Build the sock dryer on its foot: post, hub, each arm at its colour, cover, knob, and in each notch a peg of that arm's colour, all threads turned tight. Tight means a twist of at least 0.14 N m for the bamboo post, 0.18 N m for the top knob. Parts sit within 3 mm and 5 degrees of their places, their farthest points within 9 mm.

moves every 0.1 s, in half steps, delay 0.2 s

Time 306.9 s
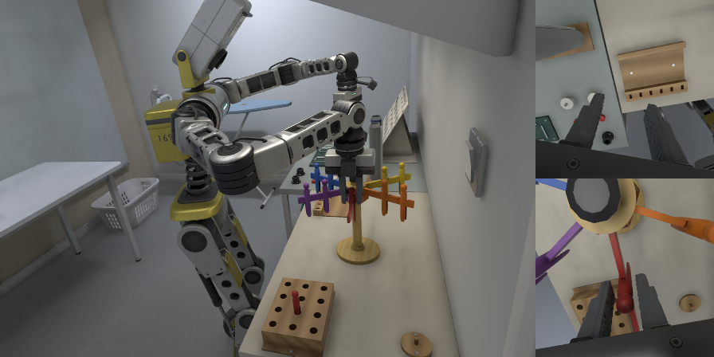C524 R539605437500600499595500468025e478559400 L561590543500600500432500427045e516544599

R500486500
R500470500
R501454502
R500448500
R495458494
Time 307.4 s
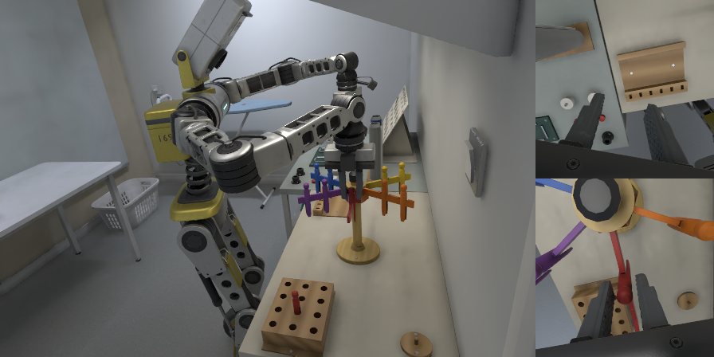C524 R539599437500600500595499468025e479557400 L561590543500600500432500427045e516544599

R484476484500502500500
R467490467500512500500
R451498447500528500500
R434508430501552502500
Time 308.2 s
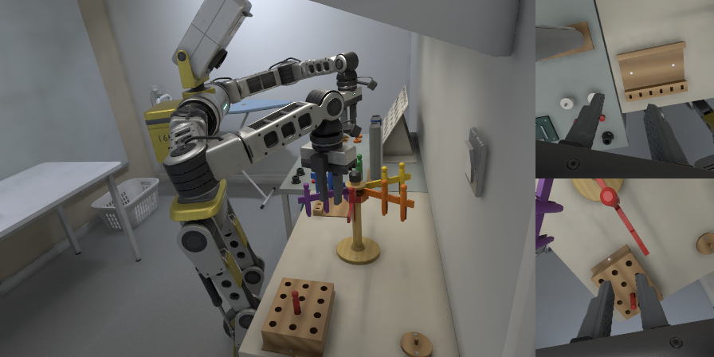C524 R520596417500600500565500424025e453553391 L561590543500600500432500427045e516544599

R426560424500590500500
R438576432500588500500e424486506
R448586444500584500500
R465590462500564500500
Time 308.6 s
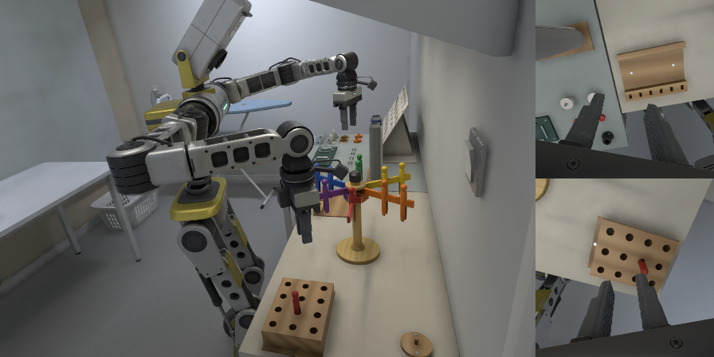C524 R504609400500600500503500400025e432549392 L561590543500600500432500427045e516544599

R478586477498540501500
R489564491498520501500
R497540497
R500518500
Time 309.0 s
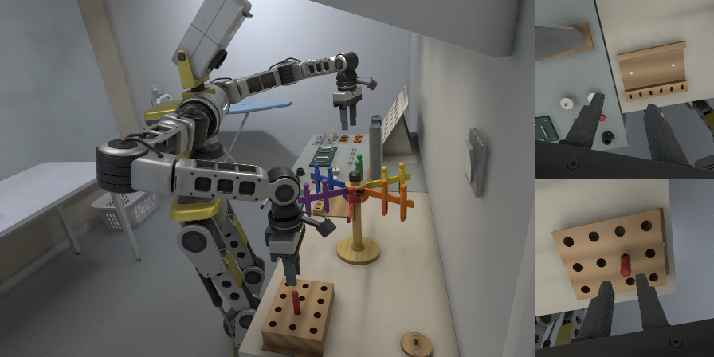C524 R498626395500600500469500405025e430548392 L561590543500600500432500427045e516544599

R501506502
hold
hold
R500512500
R501528502
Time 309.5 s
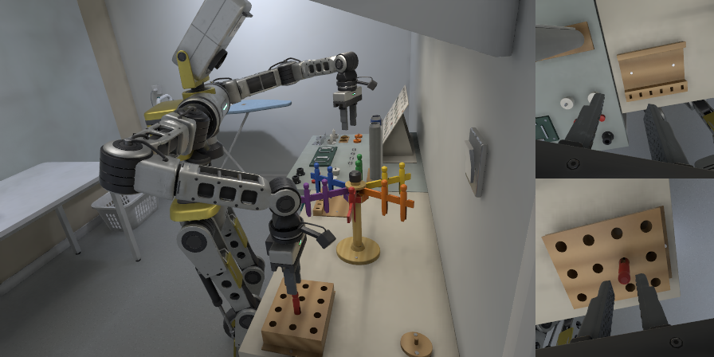C524 R498629395500600500469500405025e431548392 L561590543500600500432500427045e516544599

R501544502
R500552500
R500548500
R500536500
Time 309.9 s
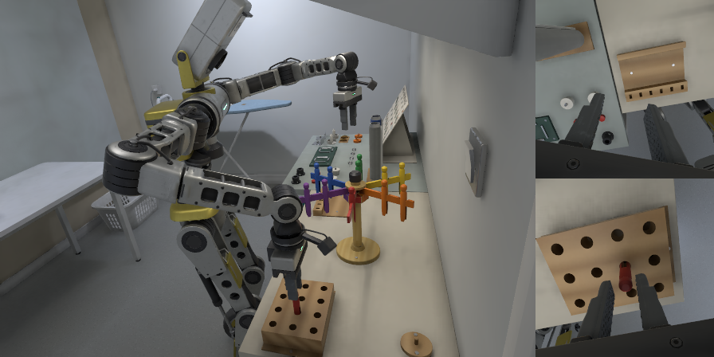C524 R498636395500600500469500405025e434550391 L561590543500600500432500427045e516544599

R499518498
hold
R500500500
R501500502499500498475
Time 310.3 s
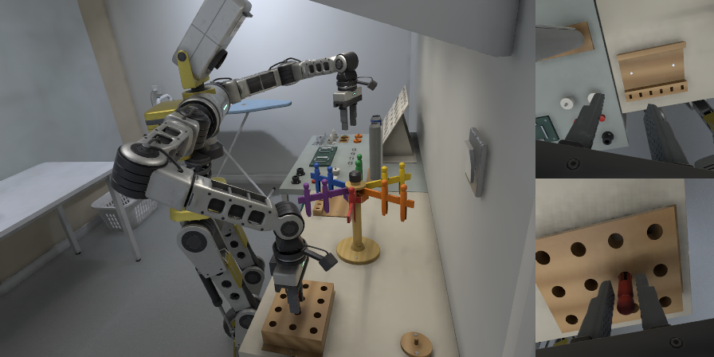C524 R498642395500600500469500405025e436551391 L561590543500600500432500427045e516544599

hold
hold
hold
hold
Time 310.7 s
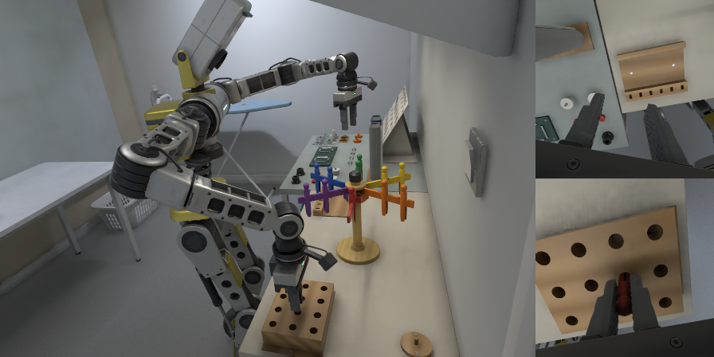C524 R498642395500600499469499405014e436550391 L561590543500600500432500427045e516544599

hold
R500488500
R500472500
R500448500
R500430500
R501416502501494502500e470492505
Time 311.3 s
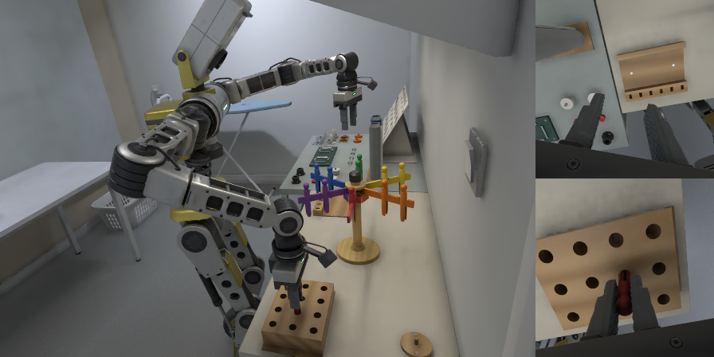C524 R498638395500600499469499405014e434549391 L561590543500600500432500427045e516544599

R504410505501486502500e474500503
R514404514500462500500
R526402522500436500500
R540408532501420502500
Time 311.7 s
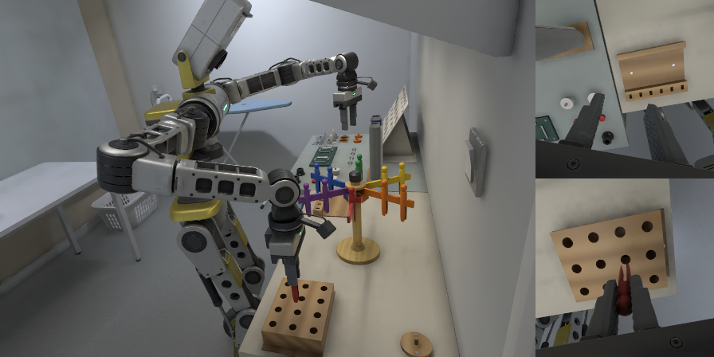C524 R499619395500600499477499403014e429548392 L561590543500600500432500427045e516544599

R550416541501416502500
R561426551500416500500
R568434555498414501500
R571444560498414501500
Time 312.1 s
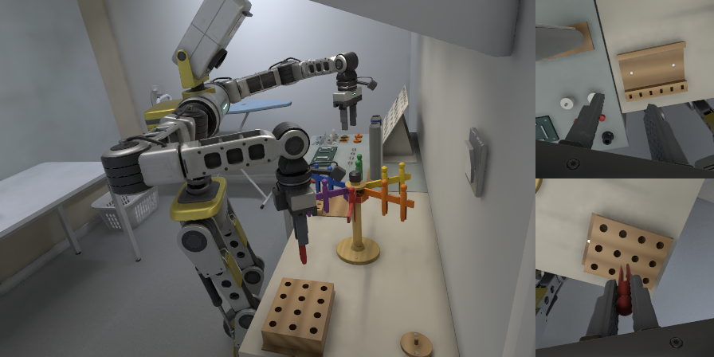C524 R508599403501600500535500406014e439550391 L561590543500600500432500427045e516544599

R574454560500418500500
R571466560500426500500
R568476555500440500500e589502522
R556486547500462500500e571498522
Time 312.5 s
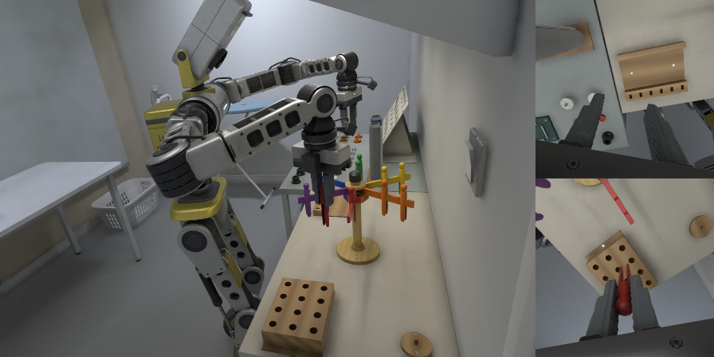C524 R524588416500600500584499445014e461553393 L561590543500600500432500427045e516544599

R540496535500482500500e548498517
R523506518
R510512505502498499500
R501510502
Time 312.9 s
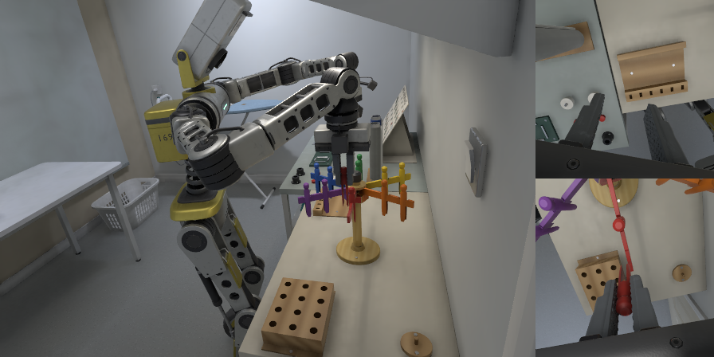C524 R534585425500600499595500468014e473553397 L561590543500600500432500427045e516544599

hold
hold
hold
R500510497
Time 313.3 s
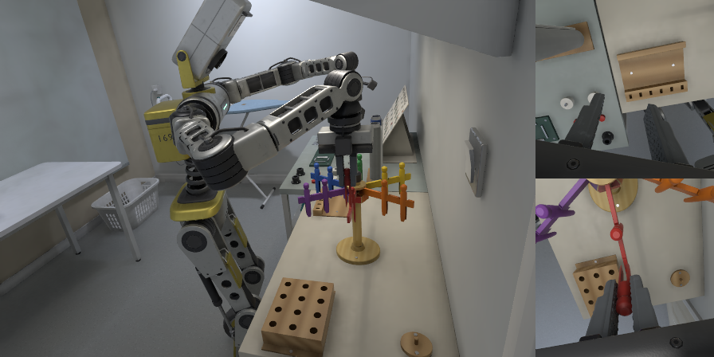C524 R535587426500600500595500468014e472554397 L561590543500600500432500427045e516544599

R502520499
R502526499
R502530499
R500536500
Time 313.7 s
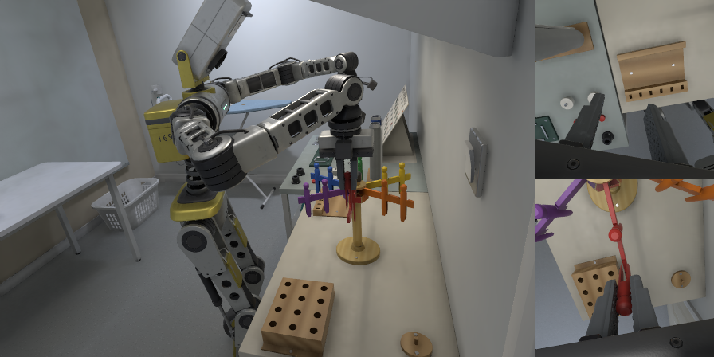C524 R535591425500600500595500468014e472554396 L561590543500600500432500427045e516544599

R500542500
R501550502
R501552502
R500544500
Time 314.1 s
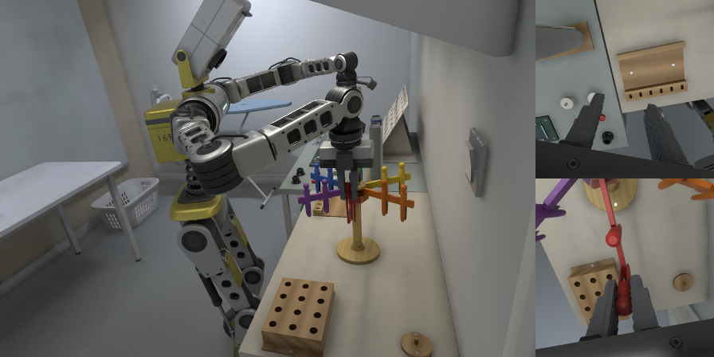C524 R535598425501600499595499468014e470556396 L561590543501600500432500427045e516544599

R500536500
R500532500
R500528500
hold
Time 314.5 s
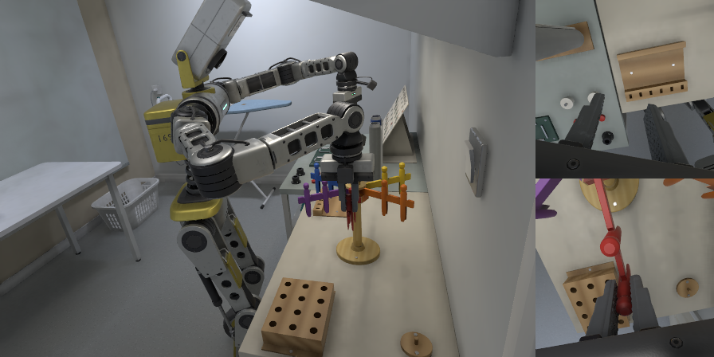C524 R535604425501600500595499468014e470558396 L561590543500600500432500427045e516544599

R501512502
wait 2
R498506501
R498500501498500501511
hold
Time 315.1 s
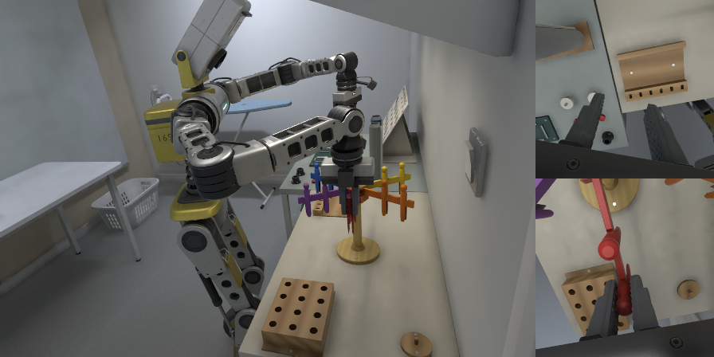C524 R535605425501600500595499468014e470558396 L561590543501600500432500427045e516544599

R501498502
hold
hold
R500500500
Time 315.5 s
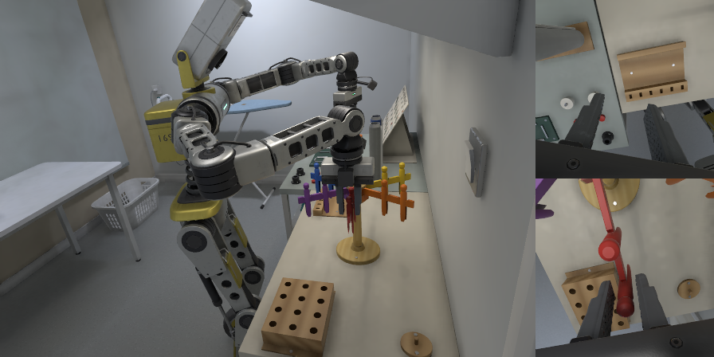C524 R536605425500600499595500468025e470558396 L561590543500600500432500427045e516544599

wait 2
R500488500
R500474500500500500496
R500454500
R500442500500500500496
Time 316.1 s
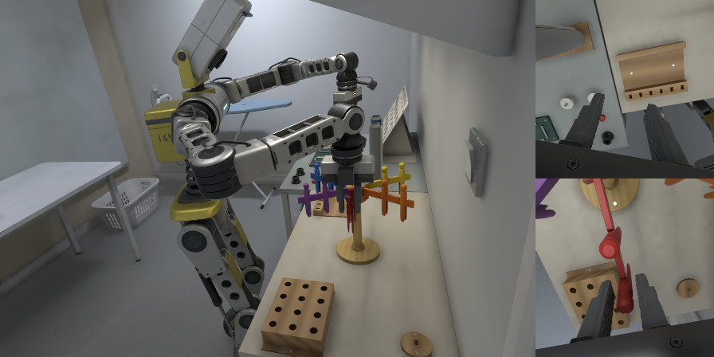C524 R535602425500600499595499468023e470557396 L561590543500600500432500427045e516544599

R503450503
R508468509501500502497
R522476523
R538478542500500500495
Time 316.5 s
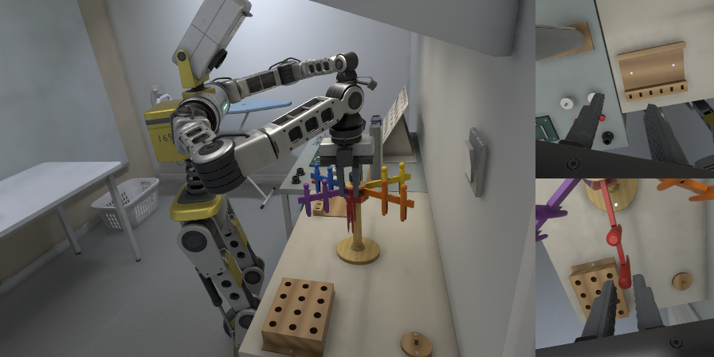C524 R536592426500600500595500468016e473555397 L561590543500600500432500427045e516544599

R554478564
R567476580500500500497e581480550
R574478584e580460561 Le500498500
R575478586499500498493e576464569
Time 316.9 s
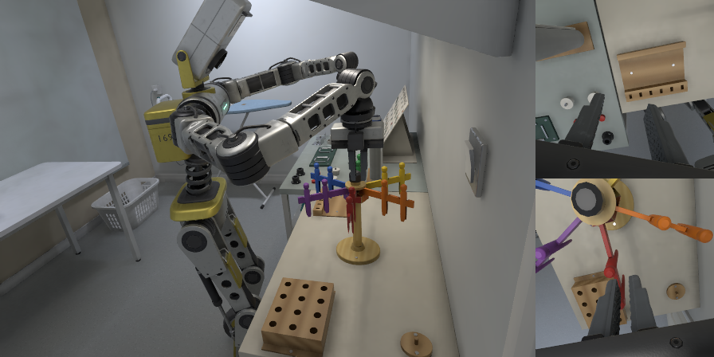C524 R547587439500600500595500468007e487553405 L561590543500600500432500427045e516544599

R571482581
R563488575
R548496557
R532502535
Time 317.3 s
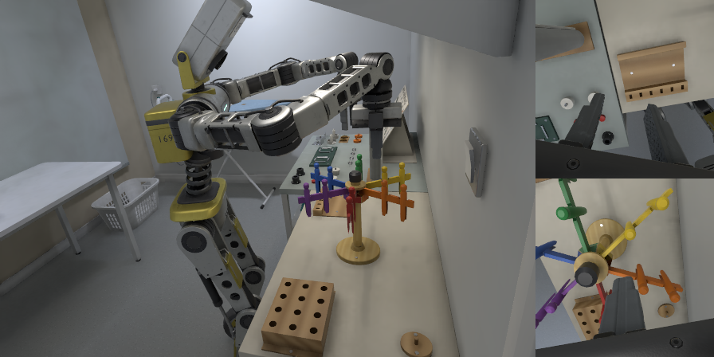C524 R562583456500600499595500468000e503548421 L561590543501600500432500427045e516544599

R517510517
R505516506
R500512500
hold
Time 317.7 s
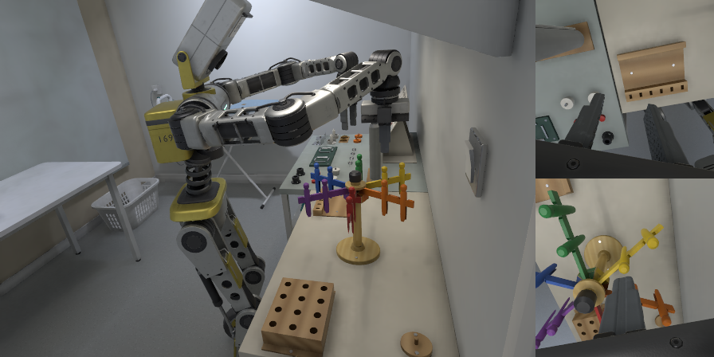C524 R567585461500600499595500468000e506548426 L561590543500600500432500427045e516544599

hold
hold
R500514500
R500528500
R499538498
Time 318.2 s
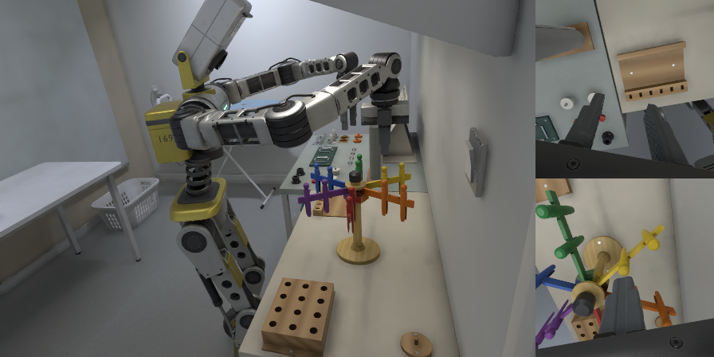C524 R567586461500600499595499468000e506548426 L561590543500600500432500427045e516544599

R499540498
R499532498
R500522500
R500518500
